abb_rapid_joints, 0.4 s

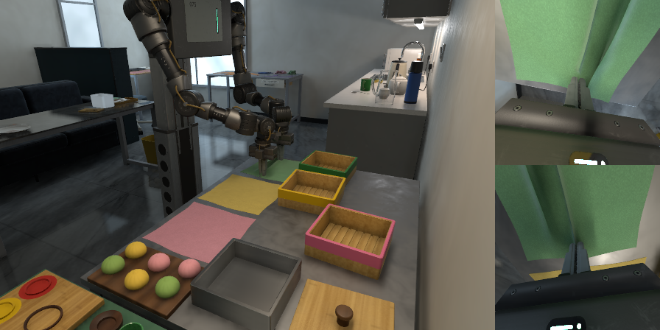R joints 22 -5 -31 58 -35 -77 -35, 460 -37 13, 0 1 -100, 98 18 0, 2. L joints 6 1 -13 80 -28 -85 -39, 424 164 13, 1 0 -100, -98 -18 -1, 2. Torso joints 945. Base. Camera 1158 -1051 548, -56 73 -38, 80 61 -1
T_ROB_R: MoveAbsJ [21.8,-5.0,-30.9,58.0,-35.0,-77.1,-35.4], vmax, fine, tool0;
T_ROB_R: g_MoveTo 2.0;
T_ROB_L: MoveAbsJ [6.1,1.3,-12.6,79.8,-28.4,-84.5,-39.0], vmax, fine, tool0;
T_ROB_L: g_MoveTo 2.2;
Set_torso [945.0];
Set_base [0.0,0.0,0.0];

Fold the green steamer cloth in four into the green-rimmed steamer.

T_ROB_R: MoveAbsJ [24.3,-4.1,-33.8,55.1,-41.9,-74.1,-26.9], vmax, fine, tool0;
T_ROB_R: g_MoveTo 0.0;
T_ROB_L: MoveAbsJ [6.3,1.4,-12.7,79.2,-28.3,-84.2,-39.0], vmax, fine, tool0;
T_ROB_L: g_MoveTo 4.3;
